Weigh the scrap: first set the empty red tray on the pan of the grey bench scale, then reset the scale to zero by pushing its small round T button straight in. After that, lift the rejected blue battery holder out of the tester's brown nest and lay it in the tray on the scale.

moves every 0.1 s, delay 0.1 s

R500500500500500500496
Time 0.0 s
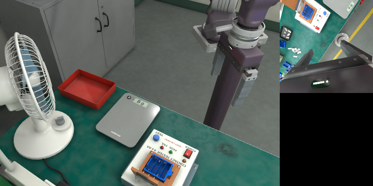C546 R556619368500600500476500597110e560522422

R495502504
R488505510500501500486
R477508518500503500500
R467512525500506500479
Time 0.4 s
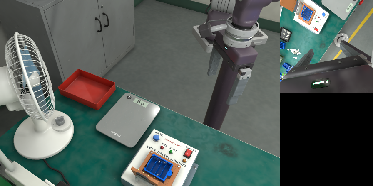C546 R553620370500600500477500597097e560521423

R460514531500508500500
R457515534500510500490
R457515534501511501500
R456516534501511501490
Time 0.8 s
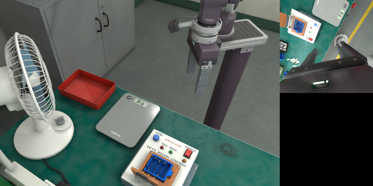C546 R537626383501600499489501599076e555520428

R455516535501511501500
R455516535500511500490
R456516534500511501500
R455516534501512501489
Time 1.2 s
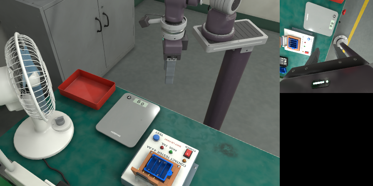C546 R518633397501600499505501600056e547522431

R455515534501512501500
R455516535501511501490
R456516534500511501500
R456516534500511501500
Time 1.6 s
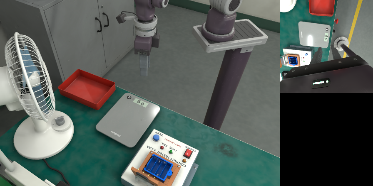C546 R500640412501600500521500598035e536526434

R456515534501511501500
R455516534501511501500
R455518534501511501500
R456520533500511501500e468524517
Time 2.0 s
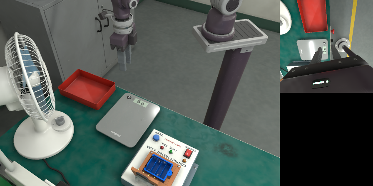C546 R482647426501600500536500593035e523532438

R458523531500509501500e468527518
R458527530500506501500
R464529526
R472529519
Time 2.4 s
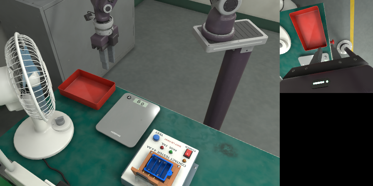C546 R465657439501600499546500589035e509544446

R480526512
R487520506
R493513502
hold
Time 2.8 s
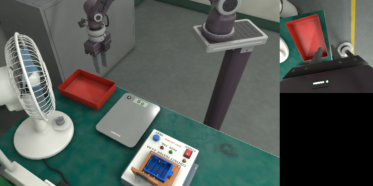C546 R458666443501600500546500589035e501555449

hold
hold
R496506501
R492513502
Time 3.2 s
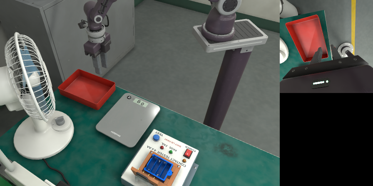C546 R457667443500600500546500589035e501556449

R488521504
R486526505
R487527505
R490524504
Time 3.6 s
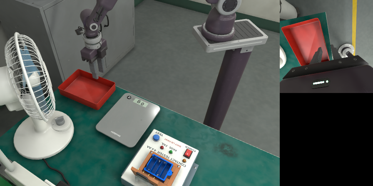C546 R452676445501600500546500589035e496564450

R493518502
R496512501
R498506501
R499502501
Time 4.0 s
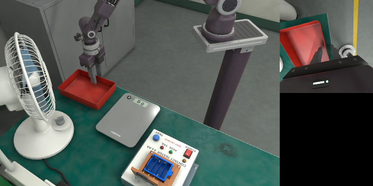C546 R450683446501600500546500589035e494572450

hold
R500500500500500501465
hold
hold
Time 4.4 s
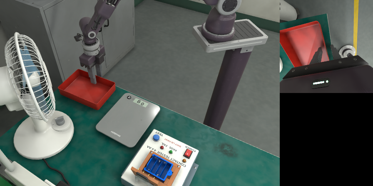C546 R450683446500600500546500589035e493572450

hold
hold
hold
hold
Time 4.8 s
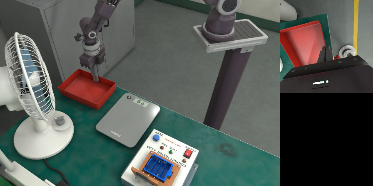C546 R450683446500600500546500589002e494572450

hold
R500490500
R501480498
R508472491
R517470483500501499500
R527478473
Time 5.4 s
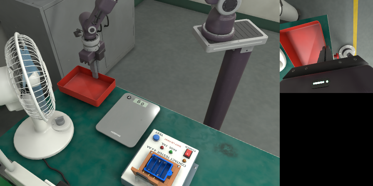C546 R451676445499600500546501589002e496566449

R535489465500502499500
R540497460
R540499460500502499500
R540500459e519487469
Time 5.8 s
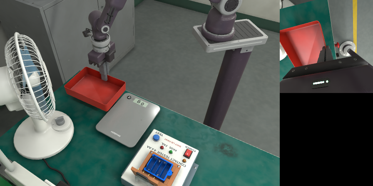C546 R464670432499600500548500587002e503555438

R540500459500501499500
R540500460499501499500
R539501461499502499500
R533505467
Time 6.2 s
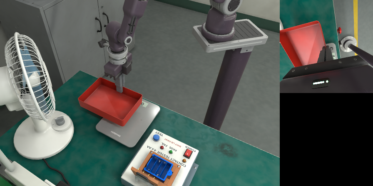C546 R481670415500600501550500587002e512550424

R526511474
R516514484
R507513493
R502508498
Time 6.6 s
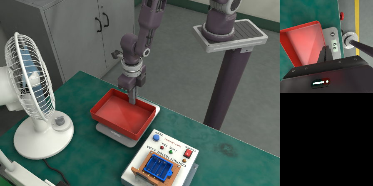C546 R492674404500600500551499586002e518552413

hold
R500500500
hold
hold
R500504500
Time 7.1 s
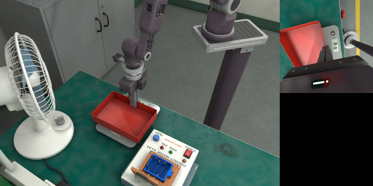C546 R492676403501600500551500586002e518553412

R500507500
R500506500500500501500
R500504500500500501520
hold
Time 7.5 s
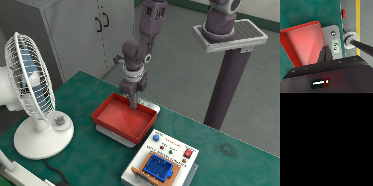C546 R492679403500600500551500586002e517555412

hold
R500500500
hold
hold
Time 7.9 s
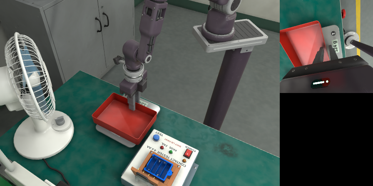C546 R492679403500600500551500586022e517555411

hold
hold
R500492500
R499483501500499500500
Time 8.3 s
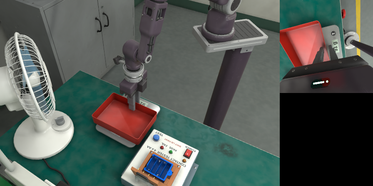C546 R492679403500600500551500586022e517555411

R498476504500496500500
R496475509500492500478
R493482518500488500500
R490492526500484499500
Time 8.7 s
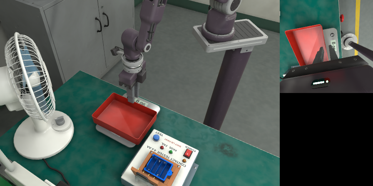C546 R491669406499600500544500590019e519548416

R489503528500482499500
R490512524500483500500
R493521516501484500500
R497526508501486500500
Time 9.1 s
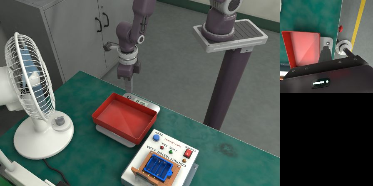C546 R487671417500600500521500598000e514548425

R499523502500491501500
R500516501
R500508500500499500500
hold
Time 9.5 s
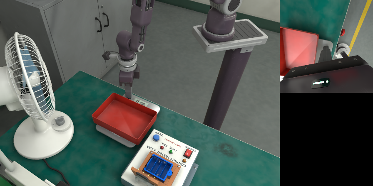C546 R486680418500600500510500599000e510555423

hold
hold
R500501500
R500503500
R500504500
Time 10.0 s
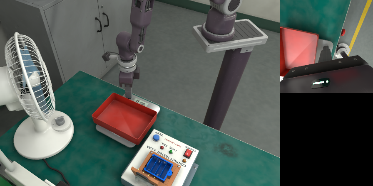C546 R486680418500600500510500600000e509555423

R500504500
R500505500
R500505500
R500505500
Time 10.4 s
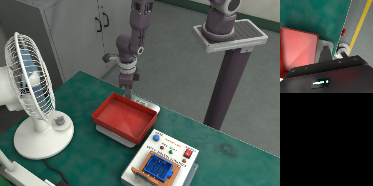C546 R486682418500600500510500600000e509557422

R500500500
hold
hold
hold
hold
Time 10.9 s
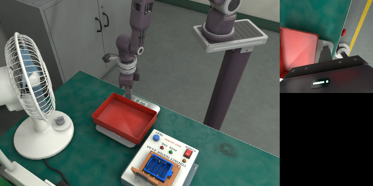C546 R486682418500600500510500600000e508557422

hold
R500491500
R500480500500499500500
R501468499500495500500
R501460495500490500510
R504460484500485500506
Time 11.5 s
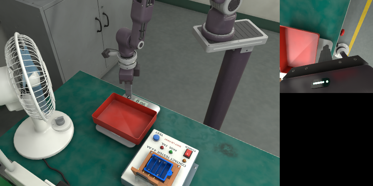C546 R486675417500600500507500600000e511551425

R508468473500482500523
R512479462500481500500
R514489456500481499534
R515495452500481499500
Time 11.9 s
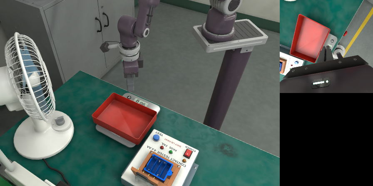C546 R489661408499600500484500599002e519542426

R515497453500481500540
R515498453500481500540
R515498452500481500540
R514498453499481500540
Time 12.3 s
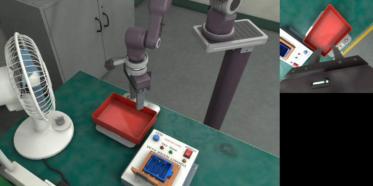C546 R496659388500600501457499590044e523544417

R515498453499481500540e502513483
R515498453499481500540
R515498453499481500522
R514498453499482500500
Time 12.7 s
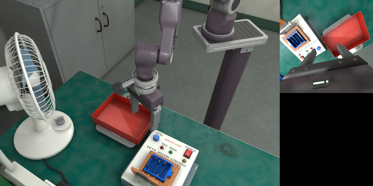C546 R502658368500600501434499575084e524550409

R514498453499482500500
R515498452499485500500
R515500452499488500500
R513505458
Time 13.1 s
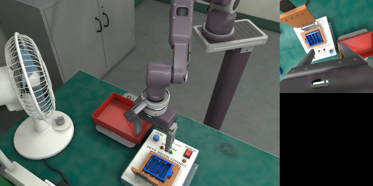C546 R508657348500600501417500556098e527559399

R510510467
R506513480
R502514491
R500509498
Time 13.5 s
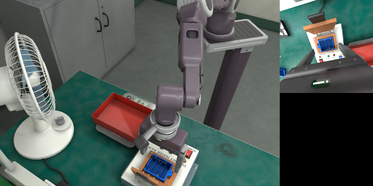C546 R513661335500600501414500552098e532571390

hold
R499500500
hold
hold
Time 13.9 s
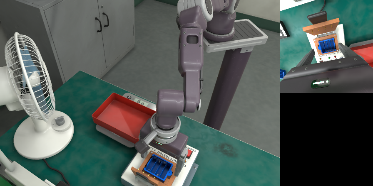C546 R513663334500600500415500552098e532572389

R500506500
R501512501
R501516502
R501517502500499500500
R500515501
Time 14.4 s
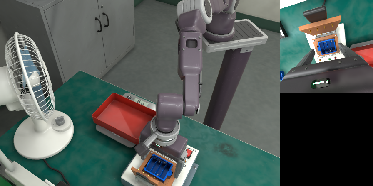C546 R513667335500600500415500552098e531574389

R500510500
R500505500
hold
hold
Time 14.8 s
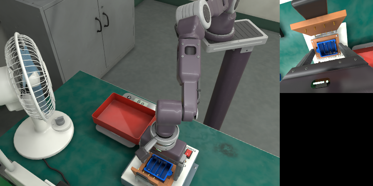C546 R513672335500600500414500551098e531576388

R499500499500500500475
hold
R500500500
hold
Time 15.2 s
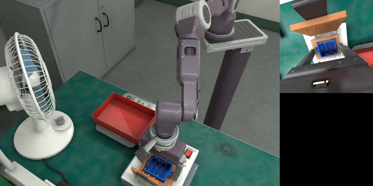C546 R513672335500600500414500551098e531577388

hold
hold
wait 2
R500490500
R500480501
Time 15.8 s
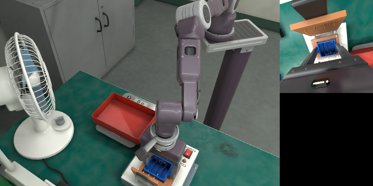C546 R513672335500600500414500551078e531577388

R496474507
R491475516
R484482530
R477491542e479473529
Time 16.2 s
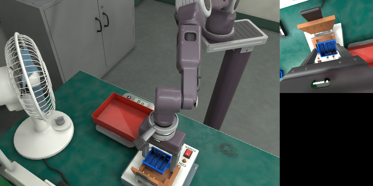C546 R511662338500600499414500551078e530568392

R474498549e477477532
R473500550e480480531
R473501550e482483530
R473501550
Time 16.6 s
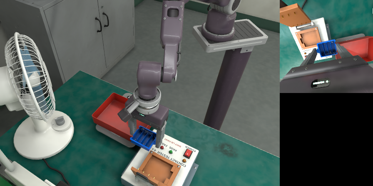C546 R501660357500600499414500551078e522558405

R473502551
R473503550
R476511545
R479519538
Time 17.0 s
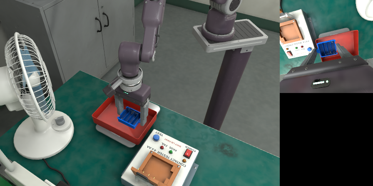C546 R490661377500600499414500551078e515552417

R486528525
R493532512
R498528503
R500520500
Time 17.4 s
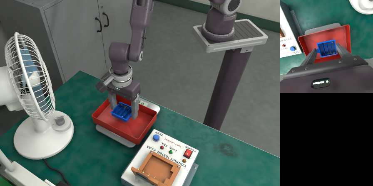C546 R483671389501600500414501551078e509557421

R500510500
hold
hold
hold
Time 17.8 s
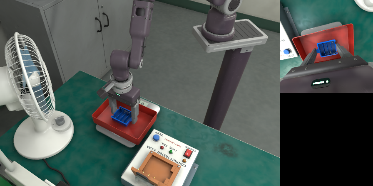C546 R483677389500600500414500551078e508561419

R500503500
R500506500
R500506500
R500504500500500500520
hold
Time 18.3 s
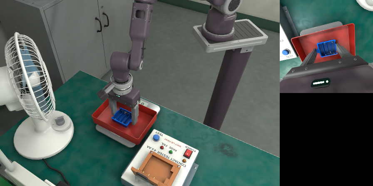C546 R483679389500600500414500551078e508562418

hold
hold
hold
hold
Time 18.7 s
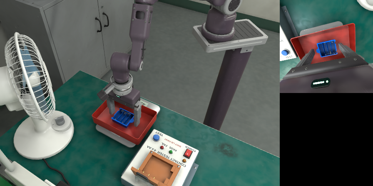C546 R483679389500600500414500551098e508562418

hold
hold
R500491500
R500480500
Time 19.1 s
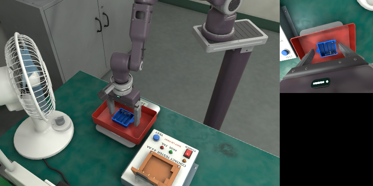C546 R483679389500600500414500551098e508562418

R500467500
R501458501
R504455507e511469521
R508456514e513467524
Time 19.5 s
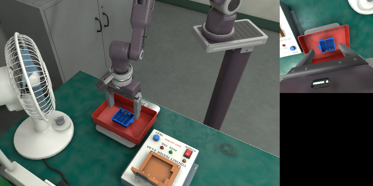C546 R483667389500600500414500551098e511554422

R511463518e514470522
R512472518
R509482515
R507488511
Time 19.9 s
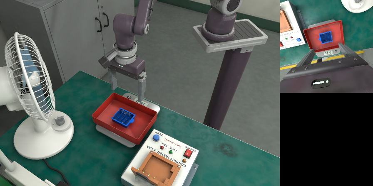C546 R487651395500600500414500551098e517541431

R504494506
hold
hold
hold
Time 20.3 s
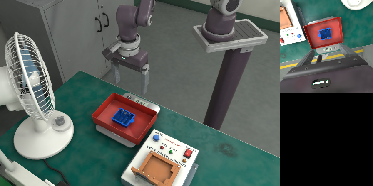C546 R489648398500600500414500551098e519538434

hold
hold
hold
hold
